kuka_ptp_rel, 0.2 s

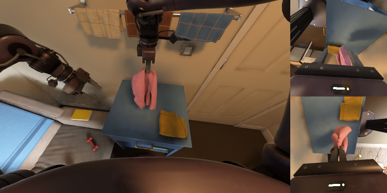R joints 136 5 -121 82 -73 48 73, 508 -20 412, 1 0 -100, -100 4 -1, 4. L joints 106 74 -92 113 -79 32 46, 429 231 335, 0 -50 -86, 100 0 0, 70. Torso joints 801. Base. Camera 130 1 704, 60 -1 -80, -2 -100 0

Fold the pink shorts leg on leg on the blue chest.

R: GRIP(0.0)
